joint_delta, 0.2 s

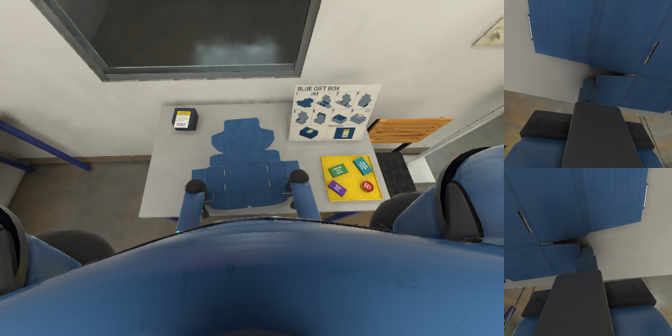R joints 0 -16 98 0 -82 1, 327 -215 15, 0 0 -100, -1 -100 0, 0. L joints -7 -15 97 0 -82 7, 328 185 16, 0 0 -100, -1 -100 0, 0. Torso joints 795. Base. Head -6 66. Camera 90 -6 918, 41 -4 -91, -11 -99 0

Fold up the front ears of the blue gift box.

R476494537502469523500 L477495538502467523500 B500500500 E500500
